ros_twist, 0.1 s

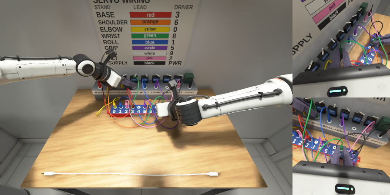R 537 -83 857, 70 13 -70, 18 -98 0, 11. L 639 76 905, 48 -53 -70, -74 -67 0, 11. Base. Head 0 46. Camera 149 0 1305, 70 0 -71, 0 -100 0

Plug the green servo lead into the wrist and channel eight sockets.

right_twist: {linear: {x: 0.000, y: 0.000, z: -0.039}, angular: {x: 0.00, y: 0.00, z: 0.00}}
right_gripper: {position: 0.000}
left_twist: {linear: {x: -0.001, y: 0.000, z: -0.042}, angular: {x: 0.00, y: 0.00, z: 0.00}}
left_gripper: {position: 0.000}
cmd_vel: {linear: {x: 0.000, y: 0.000}, angular: {z: 0.00}}
head: {pan: 0.00, tilt: 0.00}
